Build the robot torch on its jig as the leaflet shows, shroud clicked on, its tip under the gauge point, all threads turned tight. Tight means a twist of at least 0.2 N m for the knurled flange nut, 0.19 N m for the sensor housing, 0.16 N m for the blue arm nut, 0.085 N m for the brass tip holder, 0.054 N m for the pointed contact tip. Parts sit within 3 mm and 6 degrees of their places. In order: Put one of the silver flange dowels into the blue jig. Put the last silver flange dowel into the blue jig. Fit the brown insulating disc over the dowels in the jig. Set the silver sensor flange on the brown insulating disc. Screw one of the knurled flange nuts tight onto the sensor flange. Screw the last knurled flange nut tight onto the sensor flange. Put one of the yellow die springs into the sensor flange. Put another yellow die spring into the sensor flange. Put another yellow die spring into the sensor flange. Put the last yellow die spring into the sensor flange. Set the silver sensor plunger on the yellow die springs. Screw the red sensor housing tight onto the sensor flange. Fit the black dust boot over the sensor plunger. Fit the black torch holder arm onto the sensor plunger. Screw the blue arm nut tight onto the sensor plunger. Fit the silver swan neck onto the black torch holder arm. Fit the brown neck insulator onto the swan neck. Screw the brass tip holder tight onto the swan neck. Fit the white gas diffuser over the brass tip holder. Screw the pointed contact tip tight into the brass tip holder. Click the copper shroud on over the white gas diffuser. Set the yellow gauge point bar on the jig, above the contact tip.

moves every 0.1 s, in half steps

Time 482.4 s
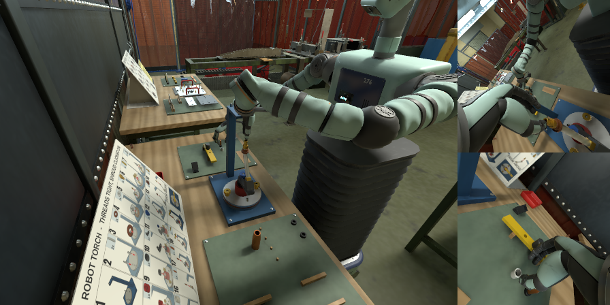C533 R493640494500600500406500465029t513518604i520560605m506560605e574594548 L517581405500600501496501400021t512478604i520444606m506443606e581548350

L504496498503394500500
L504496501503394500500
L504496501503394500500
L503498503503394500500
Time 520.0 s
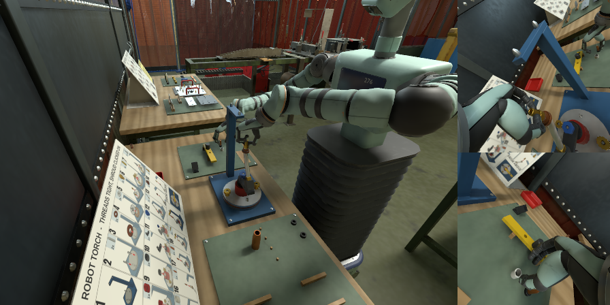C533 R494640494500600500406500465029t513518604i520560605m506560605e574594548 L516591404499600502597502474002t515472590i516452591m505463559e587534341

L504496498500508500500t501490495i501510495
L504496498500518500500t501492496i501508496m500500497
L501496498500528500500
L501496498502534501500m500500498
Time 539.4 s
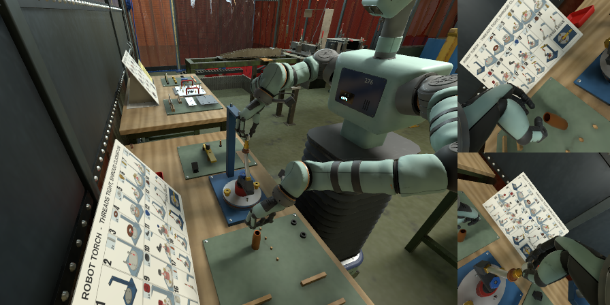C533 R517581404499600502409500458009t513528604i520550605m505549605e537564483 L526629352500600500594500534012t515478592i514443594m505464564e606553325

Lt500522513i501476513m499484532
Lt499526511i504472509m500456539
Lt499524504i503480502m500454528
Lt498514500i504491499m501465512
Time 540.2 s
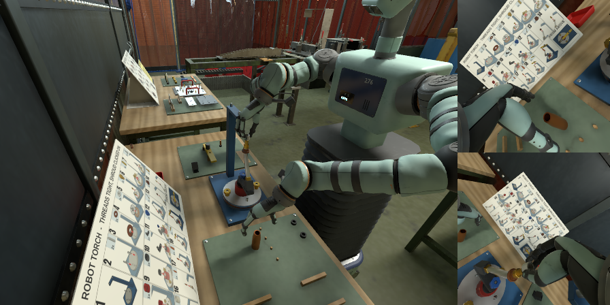C533 R517581404499600502409500458009t512528604i520550605m505549605e537564483 L526629352500600500594500534081t513510603i519413605m505411605e606553325

hold
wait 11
Rt503519493m500490495 Lt500498501i501500500m500501500
R503496503501500506500e504508495 Lt500489501i500506500m500506500
R507498504503500515500 Lt500484501i500511500m500512500
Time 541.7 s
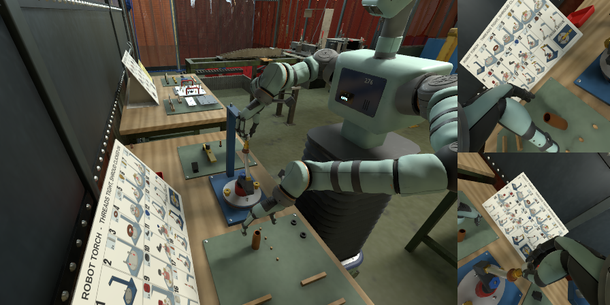C533 R517581404498600502409500458009t513528604i520550605m505549605e537565483 L526629352500600500594500534081t513510603i520413605m505411605e606553325

R510498503504500521500 Lt500488501i500510500m500512500
R510498503504500524500 Lt500492500i500510499m500512500
R510500500504500524500 Lt500497499i500512500m500512500
R509500502505498522500 Lt500499498i500512500m500512500
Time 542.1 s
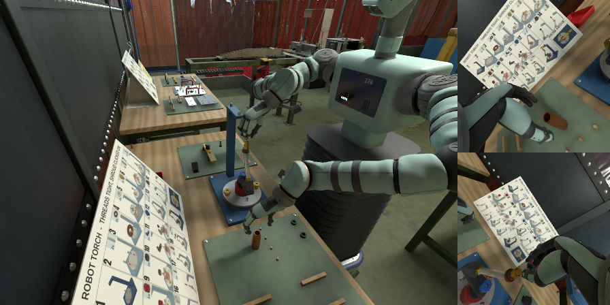C533 R518582404480598505411484458009t514528604i520550605m505549605e537566482 L526629352500600500594500534054t513495605i520429605m505427605e606553325

R507500504504498517500 Lt500494499i500505500m500505500
R503500503 Lt500490500i500504500m500505500
R499502504 Lt500497500m500502500
R499502504 Lt500491499i500507499m500507499
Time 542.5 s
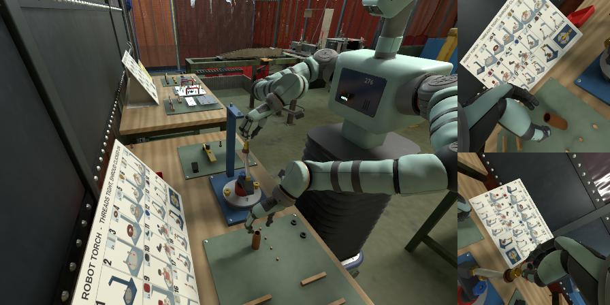C533 R518582404473596507413478457009t514528604i520550605m505549605e538567482 L526629352500600500594500534041t513488605i520436605m505434605e606553325

R497500503 Lt500497500i500501500m500502500
R497500503 Lt500494500i500502500m500503500
R499500504498502499500 Lt500500501i500497500m500499500
R499500504498500493500 Lt500501500i500498500m500499500
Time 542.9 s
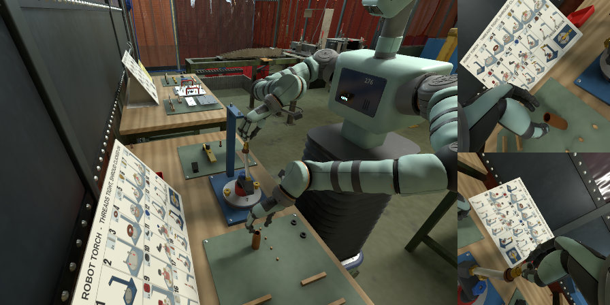C533 R518583405473596507412479457009t514528604i520550605m505549605e538567483 L526629352500600500594500534032t513483605i520439605m505438605e606553325

R497498503497500485500 Lt500501500
R495498503496500476500
R495500503495500475500
R499502504494500479500
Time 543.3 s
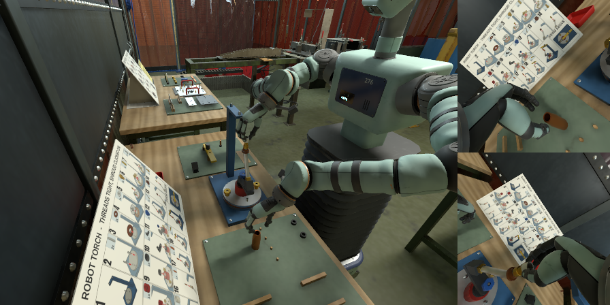C533 R517584405489599504410492457009t514528604i520550605m505549605e537567483 L526629352500600500594500534035t513484605i520437605m505437605e606553325

R502502504496500486500
R500504503
R502506501
R503506503
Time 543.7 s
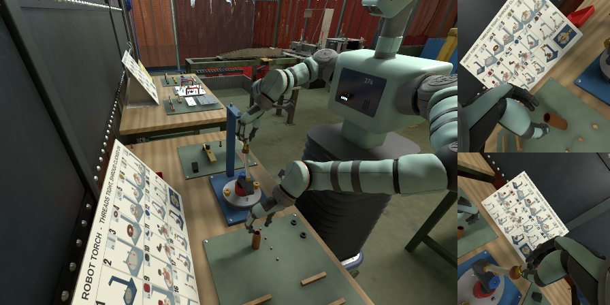C533 R517586405495600503410496457009t514528604i520550605m505549605e538568484 L526629352500600500594500534035t513484605i520437605m505437605e606553325

R503504503
R502506504
R502504504
hold
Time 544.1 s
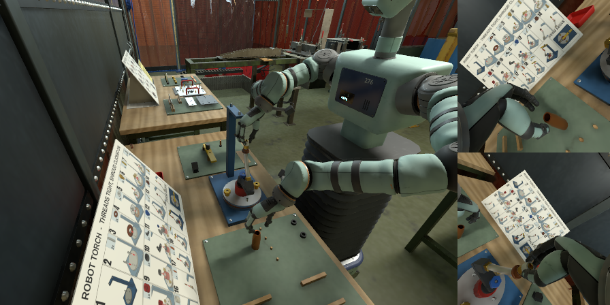C533 R517587405495600503410496458009t514528604i520550605m505549605e538569484 L526629352500600500594500534035t513484605i520437605m505437605e606553325

hold
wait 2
Rt501514495i498492497m500493497
R503496503t500504499i499498499m500498499
Rt500499500i500501500m500501500
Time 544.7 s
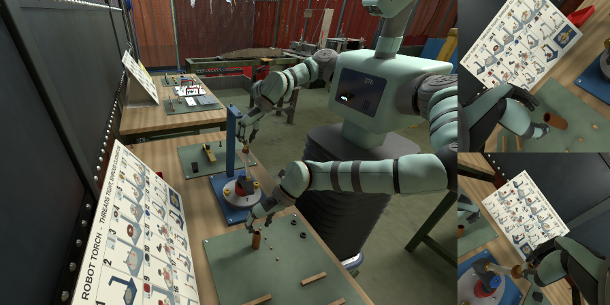C533 R517587405495600503410496458009t514528604i520550605m506549605e538569484 L526629352500600500594500534035t513484605i520437605m505437605e606553325

Rt500499500i500501500m500502500
Rt500499500i500502500m500502500
R502494501t500498500i500502500m500502500
R502486501t500494500i500506500m500507500
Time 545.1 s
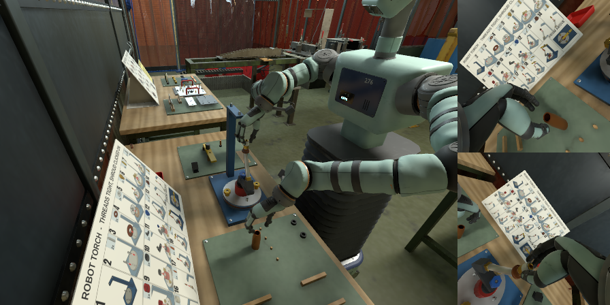C533 R517587405495600503410496458014t514526604i520553605m506552605e538569484 L526629352500600500594500534035t513484605i520437605m505437605e606553325

R502478504t499494500i500507500m500507500
R502470504t499496500i500504500m500505500
R502466501
R502468501
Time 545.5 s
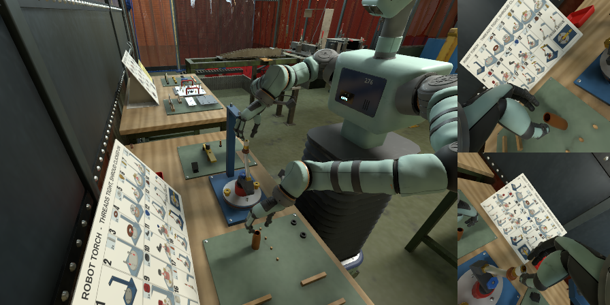C533 R517582405495600502410496458026t513520604i520559605m506558605e537565483 L526629352500600500594500534035t513484605i520437605m505437605e606553325

R503476503
R502484504
hold
hold
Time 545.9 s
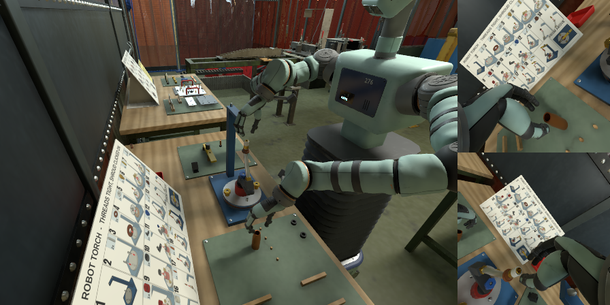C533 R517578405495600503410496458026t513520604i520558605m506558605e536563483 L526629352500600500594500534035t513484605i520437605m505437605e606553325

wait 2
Rt500499500i500502501
Rt500493501i499509502m499494497
Rt500482502i497520502m499482482
Rt500474499i496525499m499480469
Rt500477497i495521497m499485464
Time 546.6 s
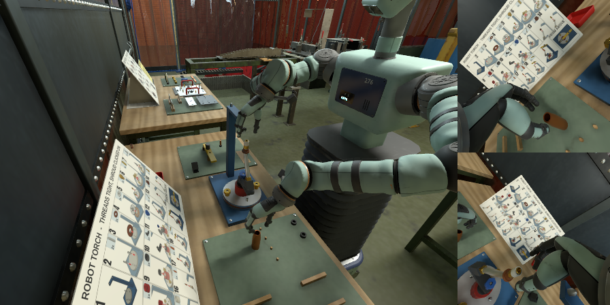C533 R517578405495600503410496458042t513504606i518577607m505542588e536563483 L526629352500600500594500534035t513484605i520437605m505437605e606553325

Rt500485497m500494477
Ri496505498m501500489
Rm501500496
Rm501500497
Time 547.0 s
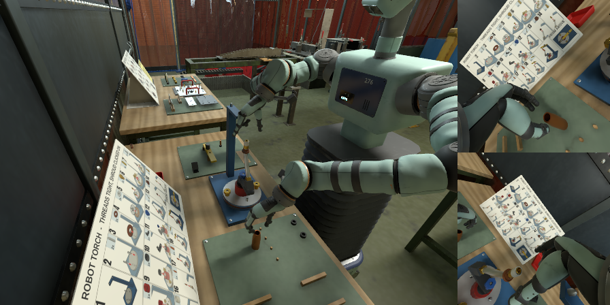C533 R517578405495600503410496458060t513489603i513587604m505537564e536563483 L526629352500600500594500534035t513484605i520437605m505437605e606553325

R508498509t500509501i499496501 L500502503
R519498521t500512497i500491497m500500499 L500512503500498500500
R535496536500502500500t500512494i500488491 L499524504
R549496553t500512488i500490489 L497534503
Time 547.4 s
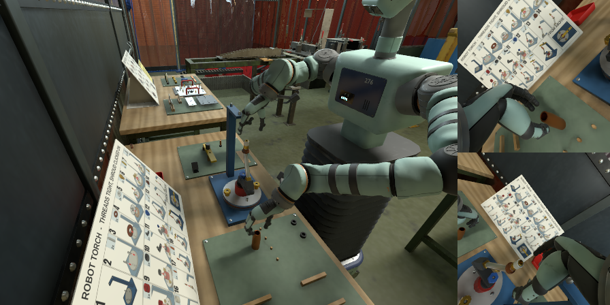C533 R521578409494600502409496458042t513501602i513576603m505536563e536564487 L525633352500600500594500534035t513484605i520437605m505437605e605555326

R557498570500502497500t500511489i500491488 L500536503
R558504584t501512492i501491493 L502530501
R546514595500502497500t501510496i501490496 L502518504e491510508
R523526601501504496500i501491499e508518594
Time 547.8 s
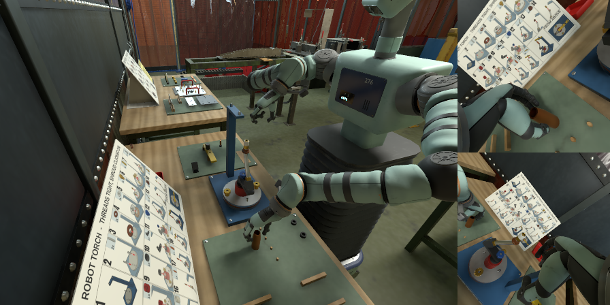C533 R532580426495600501409496459023t514515591i514564591m505536563e534562503 L525640352500600500594500534035t513484605i520437605m505437605e604559328

R499534602i500495500e524540600 L502498501
R481540598t500503500i500495500e540556603
R471546595501502498500i500499500e554562601
R467550594501504498500t500500499i501496499m500500499e564558599
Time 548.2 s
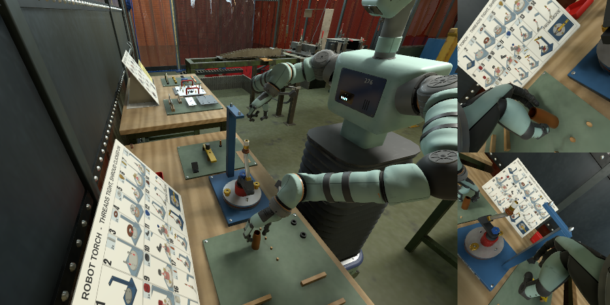C533 R529590448497600501408498461015t514519590i514558591m505536563e542574526 L525640352500600500594500534035t513484605i520437605m505437605e604559328

R462552590t500499500i500498500m500500499
R460554584500502500500t500503500i500500501m500501500
R457556578500502500500t500505499i500497499m500500499
R454560576500502500500t500501500i500499500m500500501
